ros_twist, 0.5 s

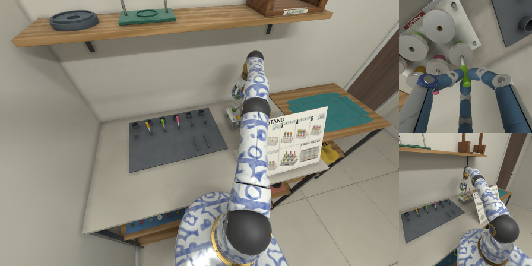R 711 -267 176, 25 3 -97, 84 49 23, 8, tips 0 -12 146, 11 6 146, -10 6 146. Base. Head -14 50. Camera 15 133 763, 62 -15 -77, -23 -97 0

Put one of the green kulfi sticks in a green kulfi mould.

twist: {linear: {x: 0.001, y: -0.001, z: -0.030}, angular: {x: 0.00, y: 0.01, z: 0.00}}
gripper: {position: 0.000}
thumb: {thumb_x: 0.000, thumb_y: 0.000, thumb_z: 0.000}
index: {index_x: 0.000, index_y: 0.000, index_z: 0.000}
middle: {middle_x: 0.000, middle_y: 0.000, middle_z: 0.000}
cmd_vel: {linear: {x: 0.000, y: 0.000}, angular: {z: 0.000}}
head: {pan: 0.00, tilt: 0.00}
